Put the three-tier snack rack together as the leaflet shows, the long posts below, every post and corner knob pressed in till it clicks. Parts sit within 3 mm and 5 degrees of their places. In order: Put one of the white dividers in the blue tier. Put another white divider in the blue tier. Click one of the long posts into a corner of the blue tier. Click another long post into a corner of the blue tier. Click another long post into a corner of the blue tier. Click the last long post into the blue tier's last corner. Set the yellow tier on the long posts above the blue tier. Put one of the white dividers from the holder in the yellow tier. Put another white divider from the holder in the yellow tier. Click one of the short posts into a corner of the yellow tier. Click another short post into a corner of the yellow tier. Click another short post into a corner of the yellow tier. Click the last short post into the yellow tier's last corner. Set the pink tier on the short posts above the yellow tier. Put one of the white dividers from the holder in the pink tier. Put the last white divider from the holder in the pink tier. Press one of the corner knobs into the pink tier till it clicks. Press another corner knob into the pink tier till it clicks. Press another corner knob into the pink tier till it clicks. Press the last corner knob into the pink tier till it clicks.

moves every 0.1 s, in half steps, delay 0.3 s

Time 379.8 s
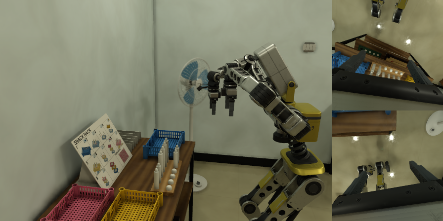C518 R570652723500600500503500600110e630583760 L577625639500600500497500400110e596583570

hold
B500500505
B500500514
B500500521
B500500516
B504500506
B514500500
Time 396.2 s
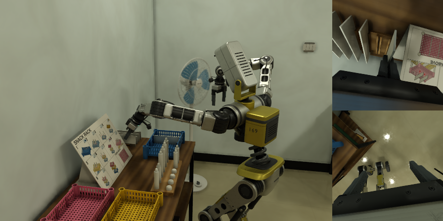C518 R587652765500600500568500573110e657583753 L441683701448585511478500402003e489615629

L595472495500498503500
L598484495500500503500
L599494494501500502500
L601500493501500502500e508480514
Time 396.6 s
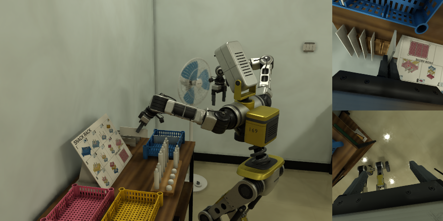C518 R587652765500600500568500573110e657583753 L460674700446583512479500402003e490608624

L599508494500500503500e511480527
L599518494500500503500
L598526495500500503500
L589528497500500503500
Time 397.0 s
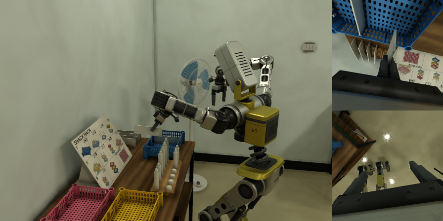C518 R587652765500600500568500573110e657583753 L482673698444582512478500402003e492603627

L554520498
hold
hold
hold
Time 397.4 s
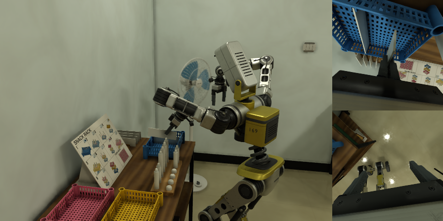C518 R587652765500600500568500573110e657583753 L500679697442581512478500402003e494603636

L500512503
L500524503
L502524499
L504516499502502499500
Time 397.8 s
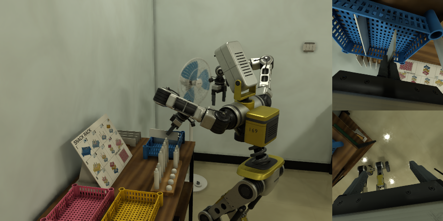C518 R587652765500600500568500573110e657583753 L500680697443581512478500402003e494604637

L503522500500502490500
L497532500496500482500
L496544501
L497552502499500496500
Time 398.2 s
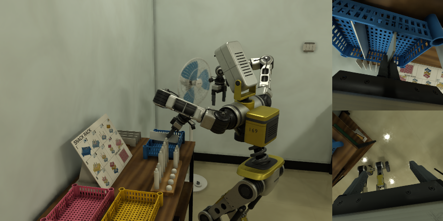C518 R587652765500600500568500573110e657583753 L500685697445583513478500403003e493607637

L498542501
L499528498
L502514499
hold
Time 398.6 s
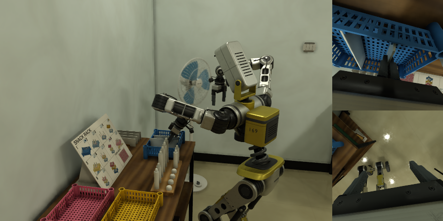C518 R587652765500600500568500573110e657583753 L500695697450586511478500402003e492613638

L500500500
hold
L500500500500500500524
L500498500
hold
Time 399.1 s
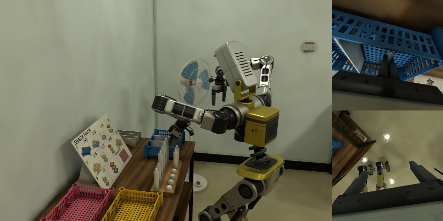C518 R587652765500600500568500573110e657583753 L500696697450586512478500402003e492614639

hold
L500494500
L500466500
L499434496500498500519e506458478
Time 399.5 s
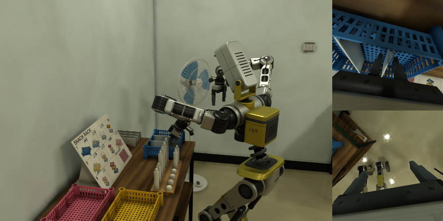C518 R587652765500600500568500573110e657583753 L500696697450586512478500402027e492614639

L495418474501488494500e503450452
L489416450501478489500
L485418435503474488500
L486424430503474488500
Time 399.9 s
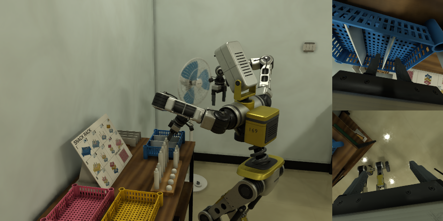C518 R587652765500600500568500573110e657583753 L499684695451587510482501402046e492606633

L488430423502472486500
L489436417500472487500
L488448410501474489500
L491460403500474487500
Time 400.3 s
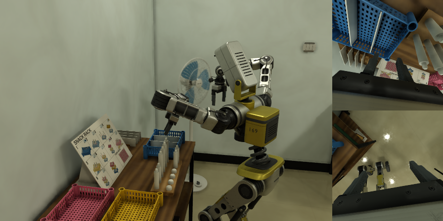C518 R587652765500600500568500573110e657583753 L496667680459591503502504400046e493602612

L491474398500472487500e521534397
L492484395500472487500e527548398
L492494392500472487500e532564401
L492502392500472487500
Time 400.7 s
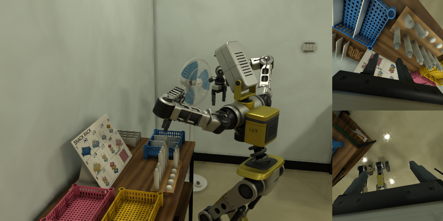C518 R587652765500600500568500573110e657583753 L494657659468595497522505403046e496606590

L490510393500472487500
L487520396500472487500
L483534404502474486500
L480544416501474489500e557566450
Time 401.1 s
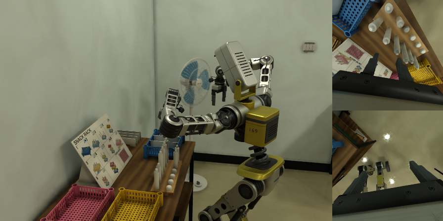C518 R587652765500600500568500573110e657584753 L492657635478597493542503409046e504623569

L487532447498482494500e538530470
Le511508491
hold
hold
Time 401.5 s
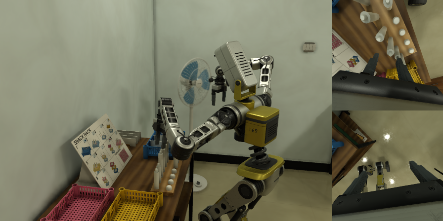C518 R587652764500600500568500573110e657583753 L489664618488599492557501418046e515638559

L499534498
L499566498499502498500e522506483
L502576499e522506486
L502570499
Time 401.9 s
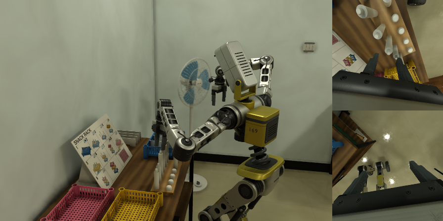C518 R587652765500600500568500573110e657583753 L489667618488599491557500418046e516639559

L500548500
L498522501
hold
hold
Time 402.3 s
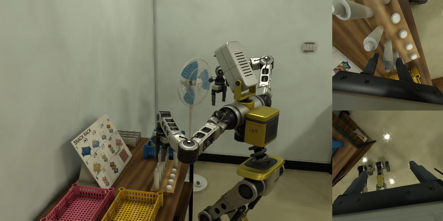C518 R587652765500600500568500573110e657584753 L489682618488599491556499417046e520640556

L500500500500500500460
L500500500500500500460
L500500500500500500462
hold
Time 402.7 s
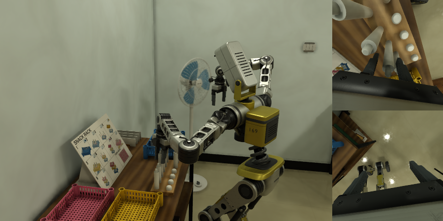C518 R587652765500600500568500573110e657584753 L489683618488599491556499417037e520640556

L500496500
L500472500
L495448504
L472436519
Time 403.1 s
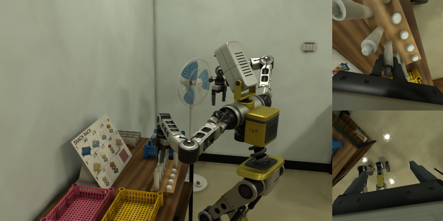C518 R587652765500600500568500573110e657584753 L489682618488599491556499417022e520640556

L450436539500500500500
L450440562
L462448578
L482460590
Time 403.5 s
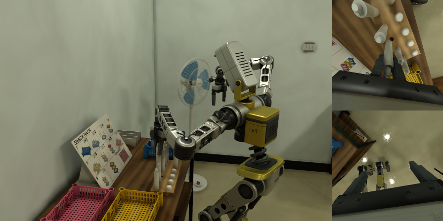C518 R587652765500600500568500573110e657584753 L483669622488599491556499417022e512634561

L499470597e453438572
L512476600501502502500
L520480601
L527488600
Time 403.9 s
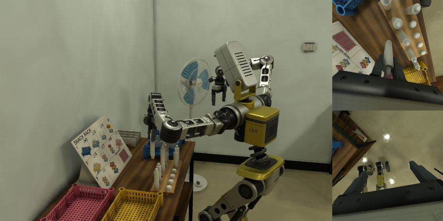C518 R587652765500600500568500573110e657583753 L478660642488599491556499417022e499620577

L531490598
L535490597e486460589
L539490596502502499500
L541488595
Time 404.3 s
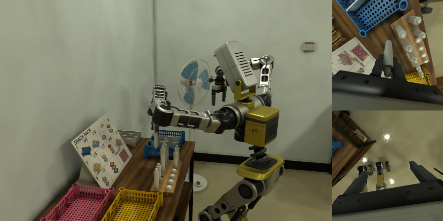C518 R587652765500600500568500573110e657583753 L484657664488599491556500417022e492610597

L541490595
L543490594
L547492593
L549494592e525480594
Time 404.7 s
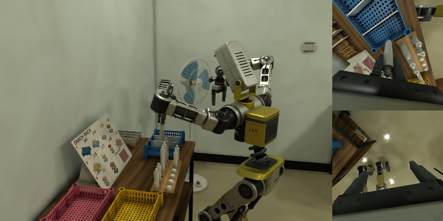C518 R587652765500600500568500573110e657583753 L493654685488599491555499417022e492603618

L550498590501502502500
L552502589
L554506589
L555512587
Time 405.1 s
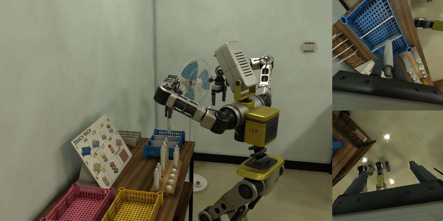C518 R587652765500600500568500573110e657583753 L504653706488599491555500416022e497600640

L558520584500502500500
L558528581
L557530573
L533520543
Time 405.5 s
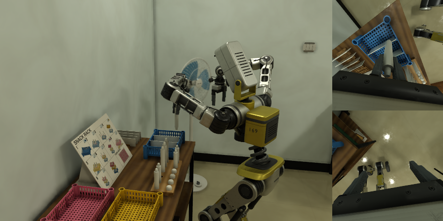C518 R587652765500600500568500573110e657583753 L516656725488599491554499416022e507602660

L510506513
L497500500
hold
hold
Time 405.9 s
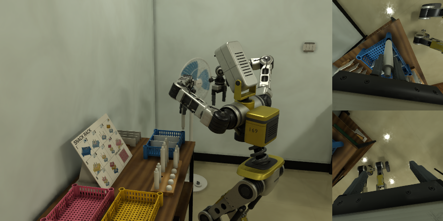C518 R587652765500600500568500573110e657583753 L524660735487599491554500416022e514605670

hold
L499508498
L499518498502500499500
L500524500
L500524500
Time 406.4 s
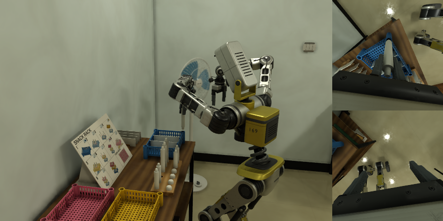C518 R587652765500600500568500573110e657583753 L524660735488599492554500416022e514606669

L500524500
L500524500
L500526500
L500522500
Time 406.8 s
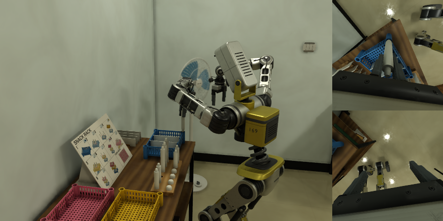C518 R587652765500600500568500573110e657583753 L524665735488599492554500416022e513608669

L500520500
L500520500
hold
hold
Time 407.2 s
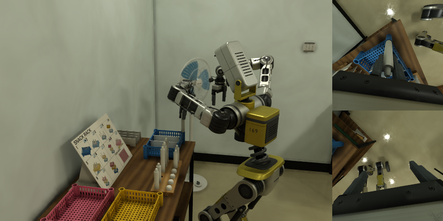C518 R587652764500600500568500573110e657583753 L524668735488599493554500416022e512609670

L500508500
L500500500500500500524
hold
L500498500
L500498500
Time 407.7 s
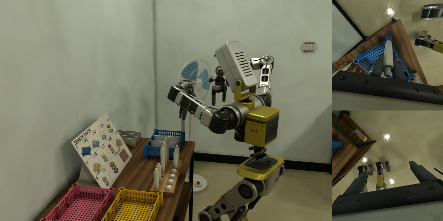C518 R587653765500600500568500573110e657584753 L524668735488599492554500416022e512609669

L500490500
L500454500
L496416495e513456490
L481414472502500496500
